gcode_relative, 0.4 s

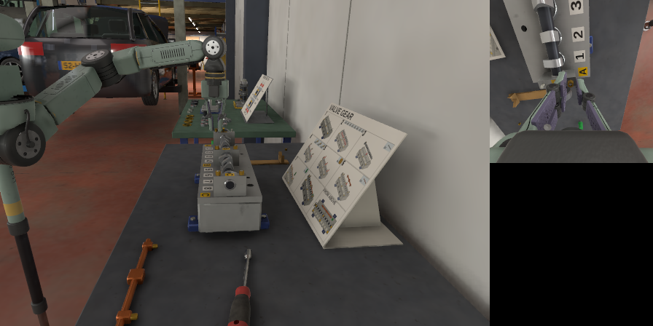R 719 272 181, 0 0 -100, -99 11 0, 16. Base. Camera 729 -797 418, 8 94 -33, 100 -8 2

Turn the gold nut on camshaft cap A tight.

G91 G1 X0.7 Y-0.7 Z0.4 A0.0 B-0.1 C49.0 S16.4
